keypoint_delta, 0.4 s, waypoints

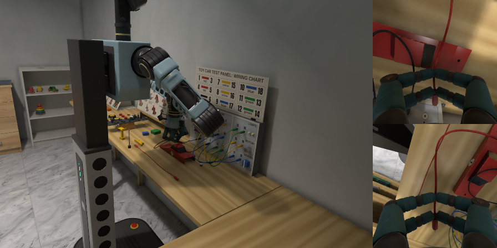R -43 460 1091, -2 100 -4, 48 5 88, 0, tips 19 -6 110, 19 8 110, -19 9 109, -19 -9 109. L -29 520 1303, 0 100 0, -77 0 63, 0, tips 19 5 110, 19 -8 110, -19 -9 109, -19 9 109. Base. Camera 593, 2 31 95, 100 -5 0

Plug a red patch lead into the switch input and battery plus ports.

R492502531506501509502499511t500503498i500496497m500497499r500503499 L536520536503500503497500497t500497498i500504498m500502499r500498499 B500500500
